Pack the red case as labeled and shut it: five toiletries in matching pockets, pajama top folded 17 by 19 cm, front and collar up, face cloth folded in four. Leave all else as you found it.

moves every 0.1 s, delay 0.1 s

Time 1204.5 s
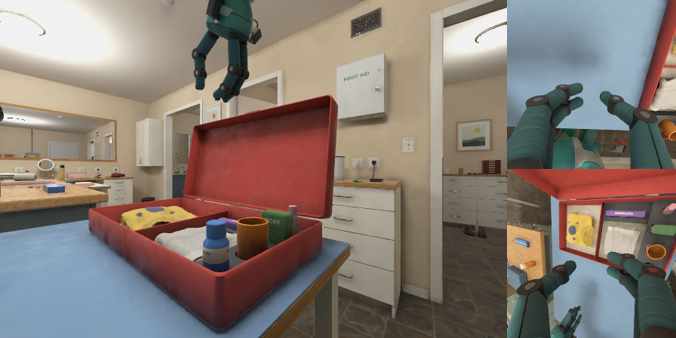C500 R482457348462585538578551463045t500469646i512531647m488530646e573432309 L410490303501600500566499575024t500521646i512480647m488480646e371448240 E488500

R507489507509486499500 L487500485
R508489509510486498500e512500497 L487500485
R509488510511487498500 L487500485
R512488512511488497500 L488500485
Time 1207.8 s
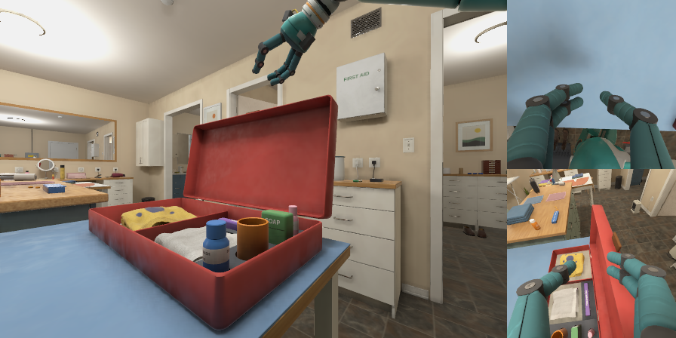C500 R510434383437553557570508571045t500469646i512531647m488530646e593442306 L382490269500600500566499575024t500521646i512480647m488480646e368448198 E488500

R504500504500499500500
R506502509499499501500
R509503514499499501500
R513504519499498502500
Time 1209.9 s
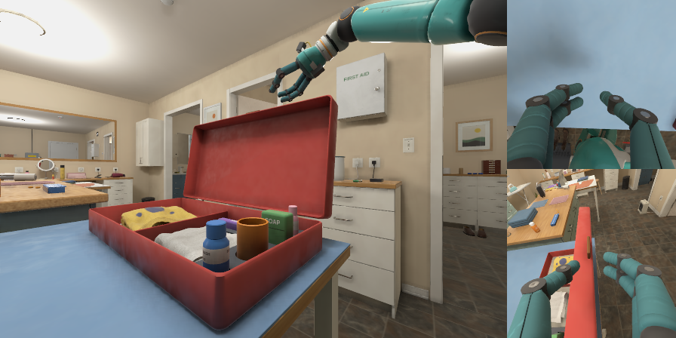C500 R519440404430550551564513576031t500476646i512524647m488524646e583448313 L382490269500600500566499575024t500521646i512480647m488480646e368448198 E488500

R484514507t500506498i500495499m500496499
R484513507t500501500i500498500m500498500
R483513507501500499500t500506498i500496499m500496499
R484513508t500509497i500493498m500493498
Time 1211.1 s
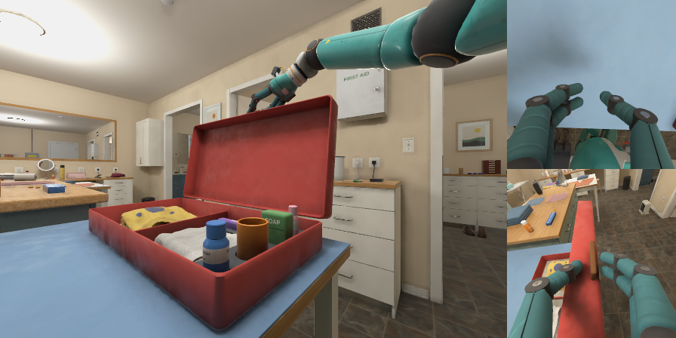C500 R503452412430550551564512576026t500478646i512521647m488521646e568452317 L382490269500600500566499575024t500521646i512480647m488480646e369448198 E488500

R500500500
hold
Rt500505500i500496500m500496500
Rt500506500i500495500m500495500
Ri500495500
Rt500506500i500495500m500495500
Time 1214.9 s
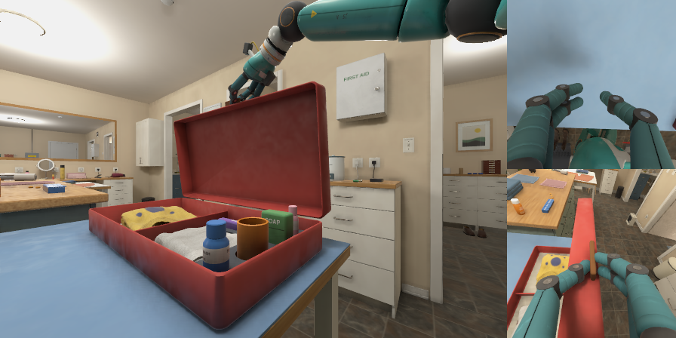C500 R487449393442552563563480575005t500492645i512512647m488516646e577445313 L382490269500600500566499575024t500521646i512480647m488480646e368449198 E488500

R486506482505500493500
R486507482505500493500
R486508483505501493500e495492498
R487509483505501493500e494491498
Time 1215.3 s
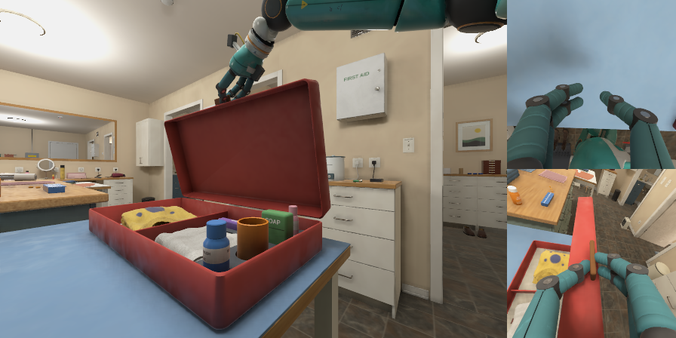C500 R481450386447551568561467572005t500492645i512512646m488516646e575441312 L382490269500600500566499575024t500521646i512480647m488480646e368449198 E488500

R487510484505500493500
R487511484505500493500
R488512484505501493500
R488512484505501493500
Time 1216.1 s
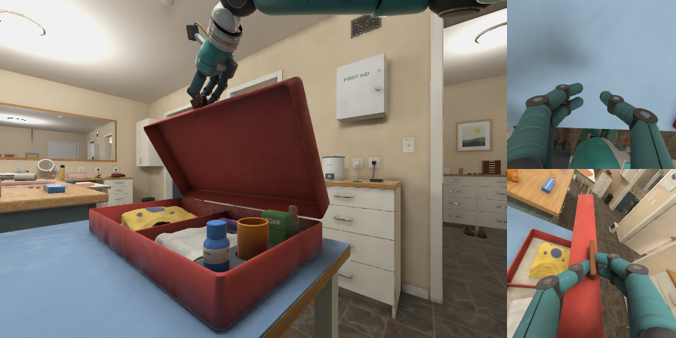C500 R469456371457547577553444564005t500492645i512511646m488516646e567438312 L382490269500600500566499575024t500521646i512480647m488480646e368449198 E488500

R490516487505502494500
R490517486505501494500
R491517487505502493500
R492518488505502493500
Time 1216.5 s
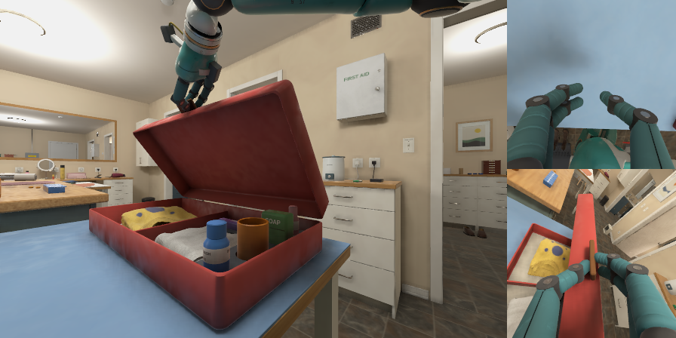C500 R463461364462543582549434557005t500492645i512511646m488517646e560437313 L382490269500600500566499575024t500521646i512480647m488480646e368449198 E488500

R492519488505502493500e482498499
R492519488505502493500
R492519489505502493500
R492519489505502493500
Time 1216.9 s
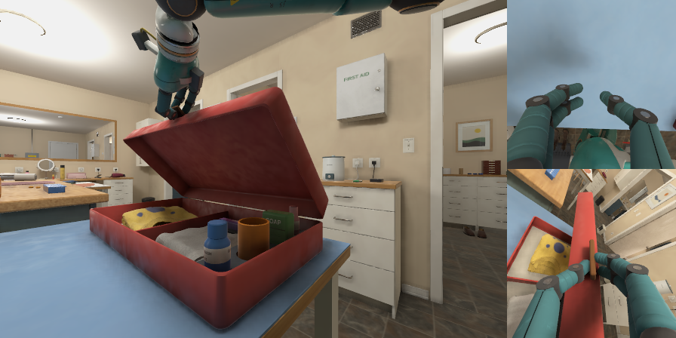C500 R459467359466539585543426551005t500492645i512511646m488517646e554436312 L382490269500600500566499575024t500521646i512480647m488480646e368449198 E488500

R493520489505502493500
R493521490505502494500
R494521491505502494500
R493520491505502494500
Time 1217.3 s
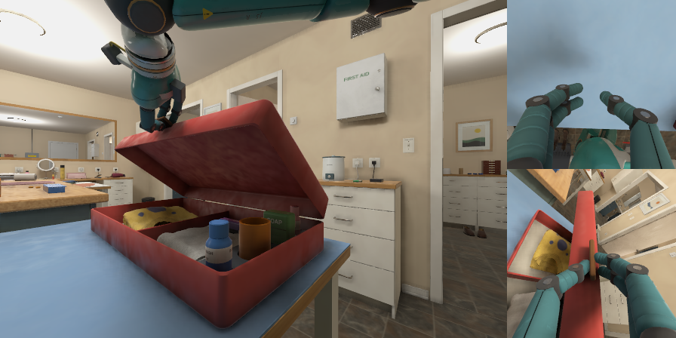C500 R454475353471534590536417543005t500492645i512511646m488517646e543438312 L382490269500600500566499575024t500521646i512480647m488480646e368449198 E488500

R493520491506502493500i500485494m500485494
R494520491506502494500
R495517493504502495500
R497514495503502496500
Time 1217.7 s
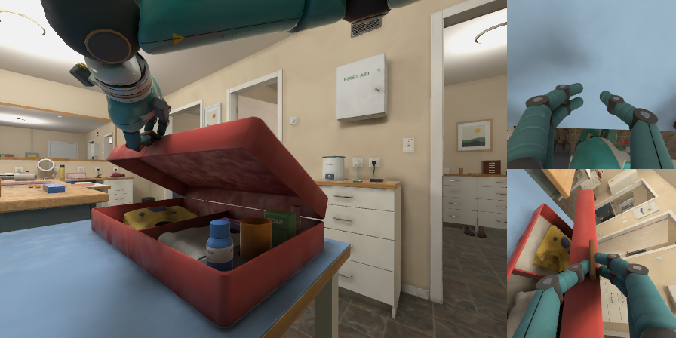C500 R450482349474528592529411535005t500492645i512511646m488517646e534441311 L382490269500600500566499575024t500521646i512480647m488480646e368449198 E488500

R499509497502502497500
R500506499501502498500
R501503500
R502502501
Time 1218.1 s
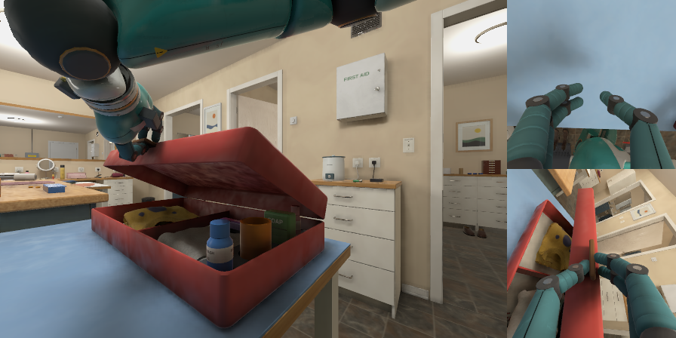C500 R449485347476527593527409533005t500492645i512511646m488517646e531443310 L382490269500600500566499575024t500521646i512480647m488480646e368449198 E488500

R502501502500501500500
hold
hold
R502502501500502499500
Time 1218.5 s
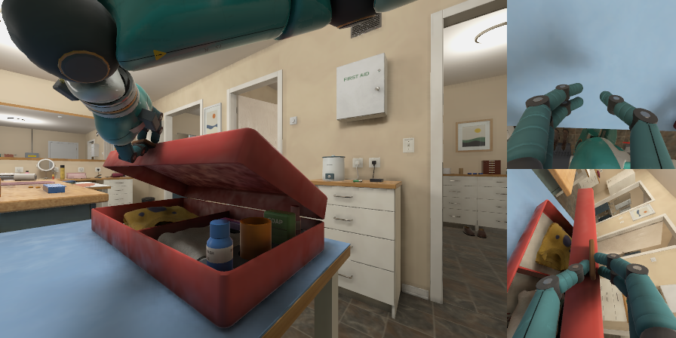C500 R449485347476526594527409532005t500492645i512511646m488517646e531443310 L382490269500600500566499575024t500521646i512480647m488480646e368449198 E488500

R502503500500503499500
R501505499501503498500
R500508498502502498500
R499512497503502497500i500486495
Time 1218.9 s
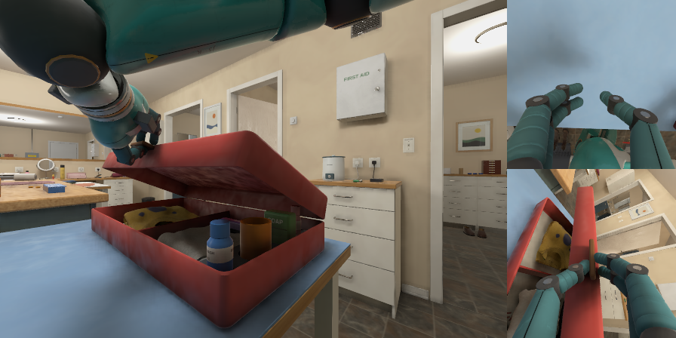C500 R449487346478525594526408530005t500492645i512511646m488516646e529443309 L382490269501600500566499575024t500521646i512480647m488480646e368449198 E488500

R498514496503502496500
R497515495504502496500
R497515495504502496500e482501491
R498515496504502496500e478498487
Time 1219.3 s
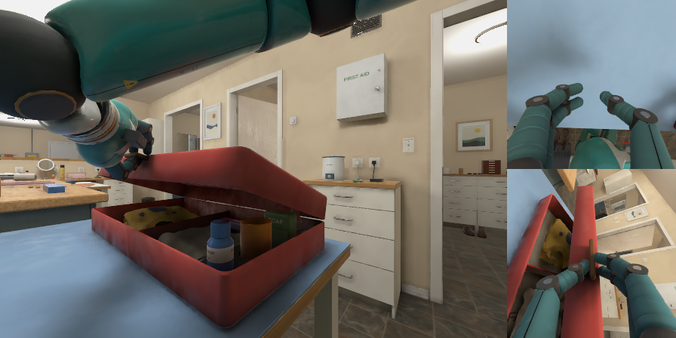C500 R447493344481520596520405524005t500491645i512511646m488517646e521447307 L382490269500600500566499575024t500521646i512480647m488480646e368449198 E488500

R498515496504502496500e478498486
R498516496504502496500e480500487
R499514497504502496500e481505489
R499515497504502496500e484510492
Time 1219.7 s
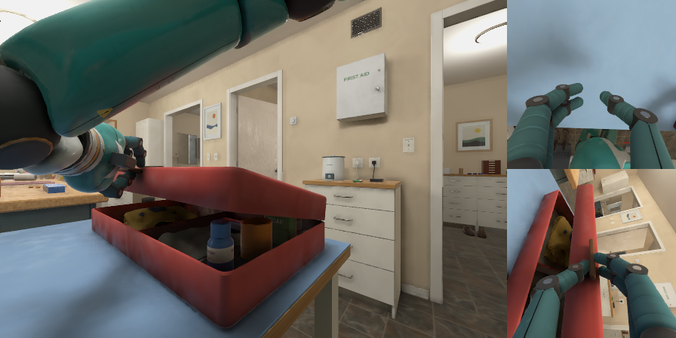C500 R445500342483515597515403517005t500491645i512511646m488516646e513447301 L382490269500600501566499575024t500521646i512480647m488480646e368449198 E488500

R499516496504502496500e483509490
R499516497504502496500e481507487
R499515497504502496500e483508488
R499516497504502496500t500519489
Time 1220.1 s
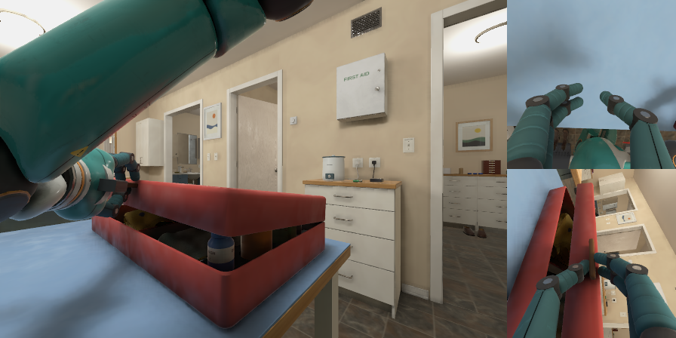C500 R444506340485510598510401512005t500491645i512511646m488516646e507449298 L382490269500600500566499575024t500521646i512480647m488480646e368449198 E488500

R499516497505502496500
R499515498505502496500
R500516498504501496500
R500514498503501497500
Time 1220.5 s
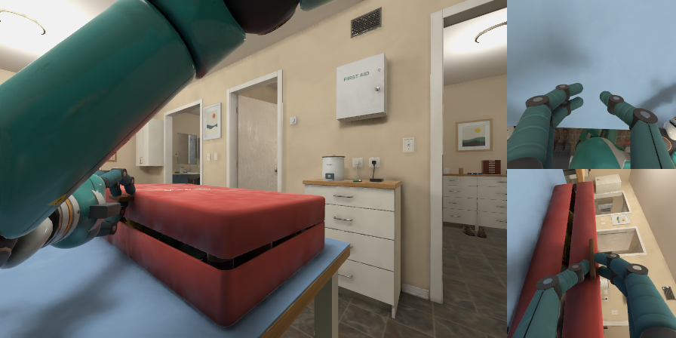C500 R443512340486503599504400503005t500492645i512511646m488517646e501456294 L382490269500600501566499575024t500521646i512480647m488480646e368449198 E488500

R500514498502501497500
R500513498t500516491i500484494m500483493
R500512498499501498500i500481493
hold
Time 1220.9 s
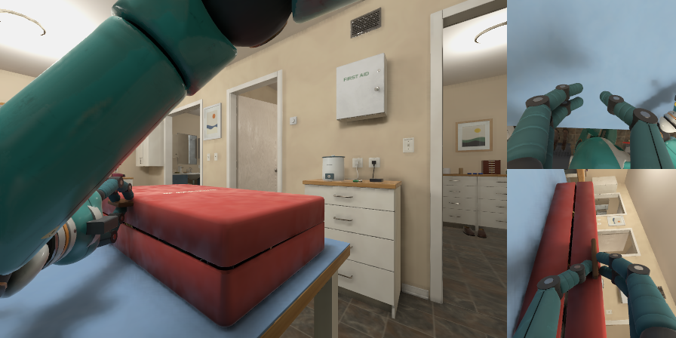C500 R443514339487500599501400500005t500495644i512514647m488519647e499459293 L382490269500600501566499575024t500521646i512480647m488480646e368449198 E488500

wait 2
Rt500511495i500485495m500486495
Rt500504499i500495499m500495499
Rt500499500i500501500m500501500
R501505500t500498500i500502500m500502500
R501504501499501500500t500496499i500502499m500502499
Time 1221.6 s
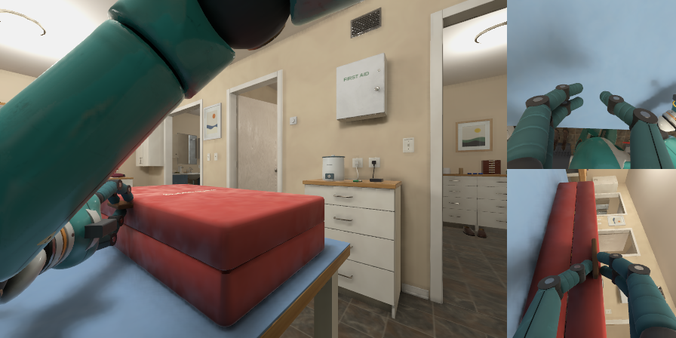C500 R443515339487500599500400500007t500494644i512516648m488521648e498460293 L382490269500600500566499575024t500521646i512480647m488480646e368449198 E488500

Rt500495500i500502499m500502499
Rt500483501i500508499m500509499
Rt500481501i500512498m500513498
Rt500484501i500512498m500513499
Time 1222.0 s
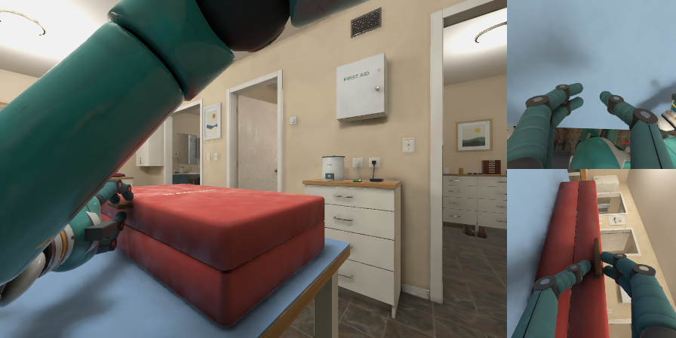C500 R443516339488501599500400501024t500484645i512523647m488528647e498461293 L382490269500600500566499575024t500521646i512480647m488480646e368449198 E488500

Rt500491500i500505499m500505499
Ri500499500m500497500
R500499500m500493501
R500498501m500493501
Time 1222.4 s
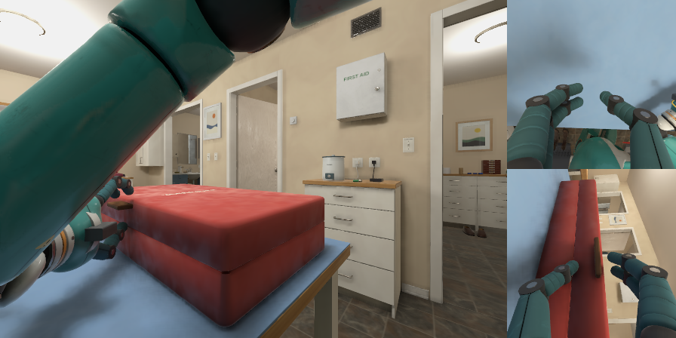C500 R443516339488501599500400501044t500472645i512530646m488536646e498461293 L382490269500600500566499575024t500521646i512480647m488480646e368449198 E488500

R500497501
R501498501m500497500
R501498500
hold
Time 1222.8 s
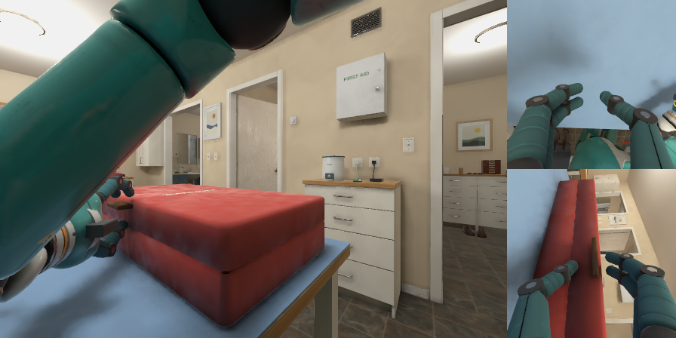C500 R443515339488501599500400501040t500471645i512528646m488529647e499460293 L382490269500600500566499575024t500521646i512480647m488480646e368449198 E488500

hold
R500500501
hold
hold
Rt500499501
hold
hold
R501500501
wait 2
R499500499t500490500i500508500m500508500
R497500496t500479500i500517501m500516500
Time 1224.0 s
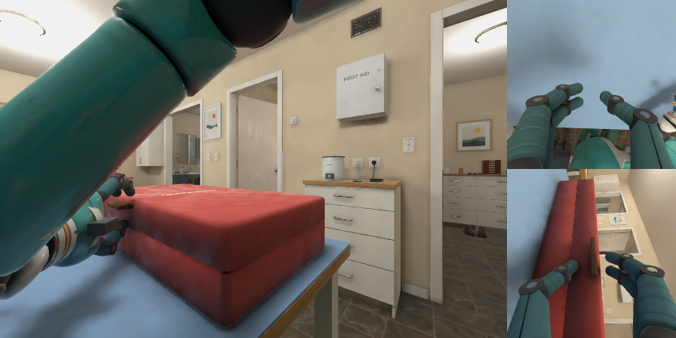C500 R443515339488501599501400501040t500471646i512528646m488528647e499459293 L382490269500600500566499575024t500521646i512480647m488480646e368449198 E488500

R494500489t500471499i500524501m500524500
R491499484t500481499i500519500
R487497479t500492499
R484494476
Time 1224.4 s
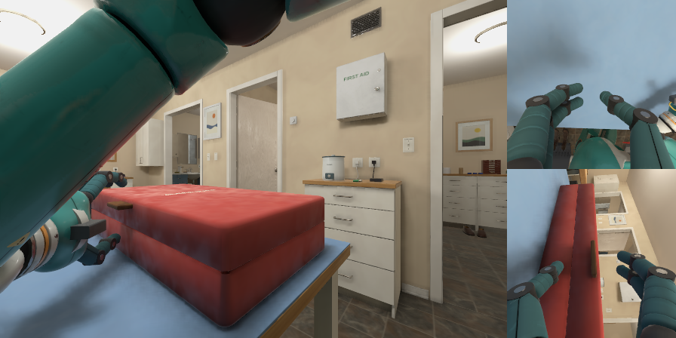C500 R440515334488501599500400501088t500445645i512550647m488550647e496460290 L382490269500600500566499575024t500521646i512480647m488480646e368449198 E488500

R485489477497500503500e491491486
R487484481493500506500e494481488
R488478486490500509500e502476495
R489474490488500510500
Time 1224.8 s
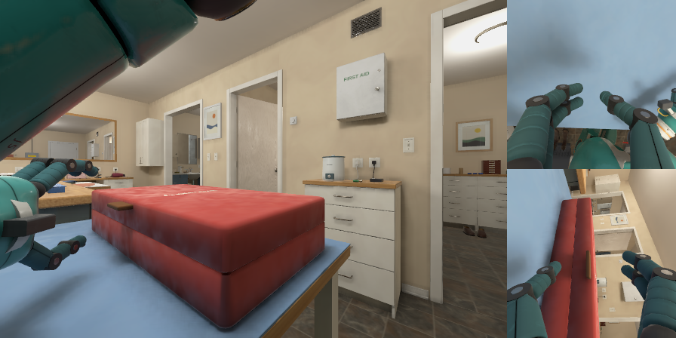C500 R434510325488507599506400508089t500446645i512553647m488553647e494454285 L382490269500600500566499575024t500521646i512480647m488480646e368449198 E488500

R489472492488500510500
R489471492488500510500
R489471491488500510500
R490471491488500510500
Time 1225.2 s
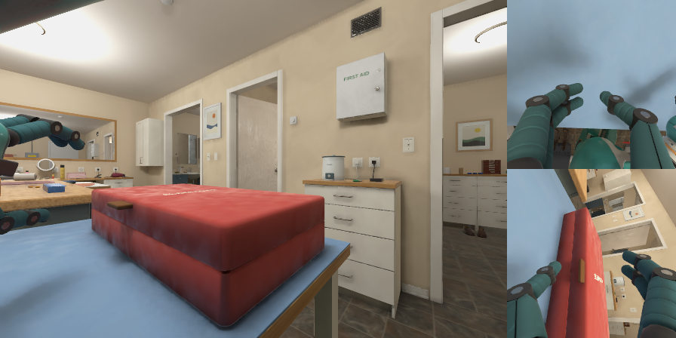C500 R429497321485523596521406526089t500446645i512553647m488553647e498444287 L382490269500600500566499575024t500521646i512480647m488480646e368449198 E488500

R490471492488500511500
R489472492489500511500e509491506
R489472492489500510500e508492505
R490472492489500510500e509492505
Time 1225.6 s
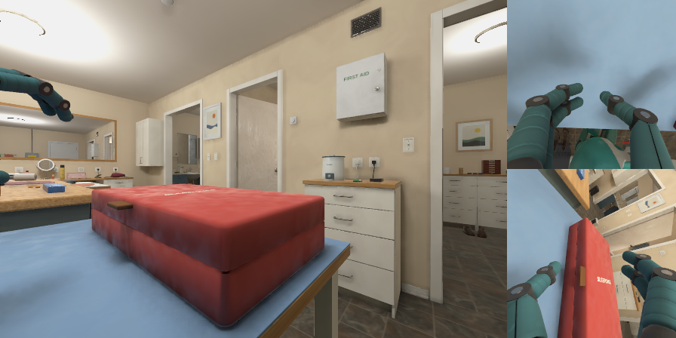C500 R425487317481535592534415540089t500446645i512553647m488553647e501440288 L382490269500600500566499575024t500521646i512480647m488480646e368449198 E488500

R492476493490500509500
R494482495492500507500
R495488496495500504500
R497492498497500502500
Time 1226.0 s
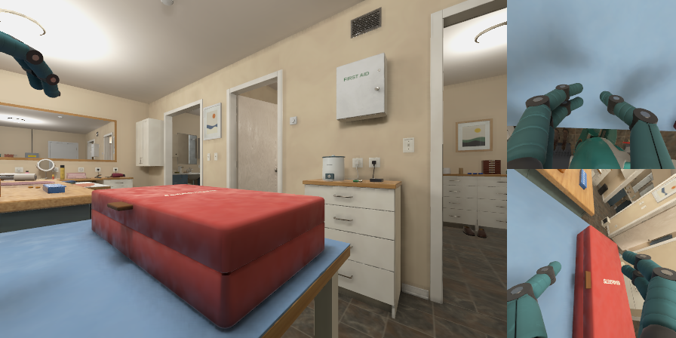C500 R421476314475547585545428553089t500446645i512553647m488553647e504437290 L382490269500600500566499575024t500521646i512480647m488480646e368449198 E488500

hold
R500499500500500501500
hold
hold
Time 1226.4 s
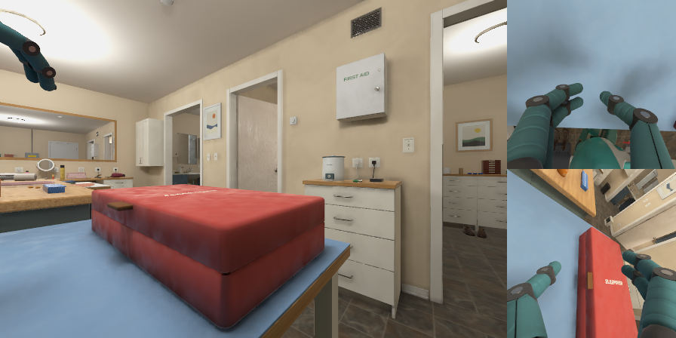C500 R421475313475548584546430554089t500446645i512553647m488553647e505437290 L382490269500600500566499575024t500521646i512480647m488480646e368449198 E488500

Rt500497500i500503500m500503500 Lt500504500i500496500m500495500
Rt500490501i500511500m500511500 Lt500513500i500488500m500487500
Rt500480500i500515501m500519500 Lt500521500i500480500m500479500
Rt500481500i500517500m500513501 Lt500526500i500474500m500474500
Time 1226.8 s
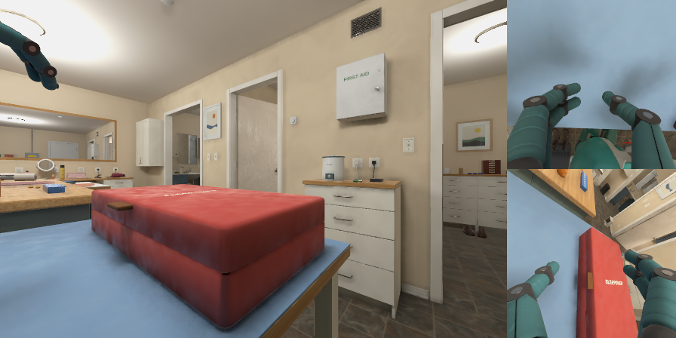C500 R421475313475547584546429554108t500437646i512561647m488562647e505437290 L382490269500600500566499575044t500531646i512470647m488470647e368449198 E488500

Rt500488500i500513500m500510500 Lt500527500i500472500m500472500
Rm500505500 Lt500525500i500471500m500471500
Rt500499500m500504499 Lt500528499i500476500m500476500
hold
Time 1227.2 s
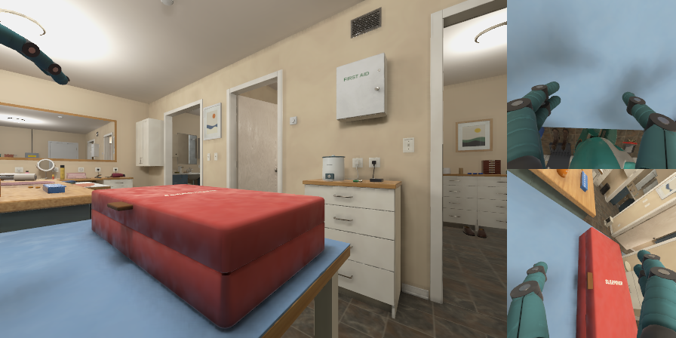C500 R421475313475547584546429554126t500425646i512575647m488574647e505437290 L382490269500600500566499575109t500563646i512437648m488437647e368449198 E488500

Ri500499500 Lt500511499i500489499m500489499
Lt500504499
Lt500501500
hold
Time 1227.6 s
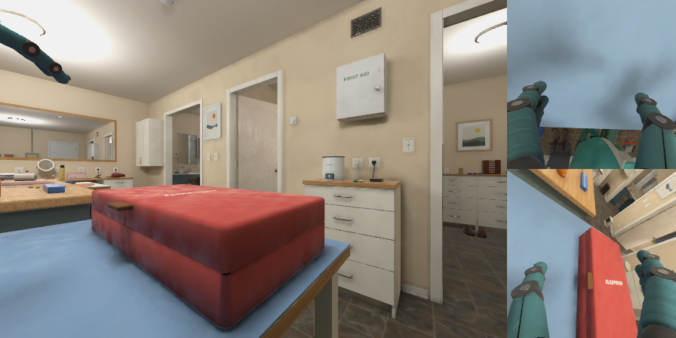C500 R421475313475547584546429554126t500424645i512574647m488574646e505437290 L382490269500600500566499575126t500575645i512426646m488426646e368449198 E488500

hold
hold
hold
hold
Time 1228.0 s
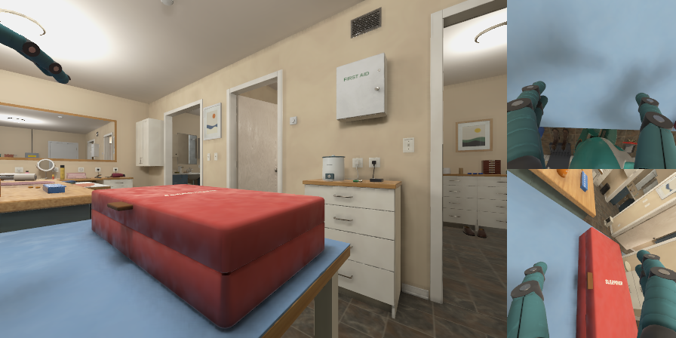C500 R421475313475547584546429554126t500424645i512574647m488574646e505437290 L382490269500600500566499575126t500575645i512426646m488426646e368449198 E488500

hold
hold
hold
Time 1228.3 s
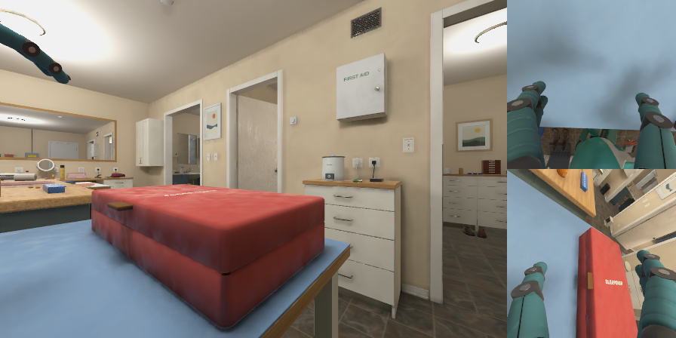C500 R421475313475547584546429554126t500424645i512574647m488574646e505437290 L382490269500600500566499575126t500575645i512426646m488426646e368449198 E488500

hold
hold
hold
hold
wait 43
done
